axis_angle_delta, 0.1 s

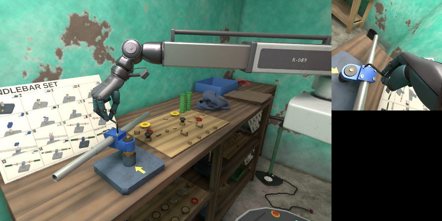R 435 719 179, 9 0 -100, -18 98 -1, 0, tips 15 39 122, 24 55 121, 7 54 123, -8 29 64, -17 31 57. Base. Camera -169 892 433, 78 -52 -36, -55 -83 2

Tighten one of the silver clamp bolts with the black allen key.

position: 0.0 0.0 -0.1; rotation: 0.70 0.26 0.67 0.3; gripper: 0.0; thumb: 0.2 1.5 -0.7; index: -0.2 -0.7 -0.2; middle: -0.1 -0.8 -0.4; ring: 0.0 0.0 -0.1; little: 0.1 0.0 0.1
